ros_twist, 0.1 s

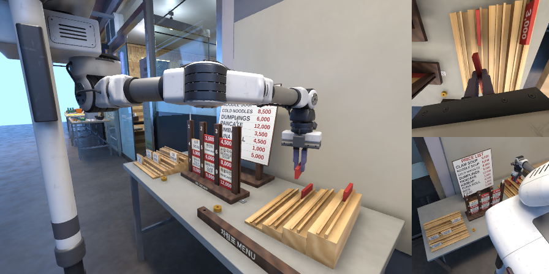R 756 -366 168, 1 -1 -100, 28 -96 2, 9. Base. Camera 131 -670 391, 60 78 -18, 79 -61 -1

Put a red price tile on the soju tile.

twist: {linear: {x: 0.024, y: 0.256, z: 0.120}, angular: {x: -0.02, y: 0.01, z: 0.70}}
gripper: {position: 0.000}
cmd_vel: {linear: {x: 0.000, y: 0.000}, angular: {z: 0.00}}
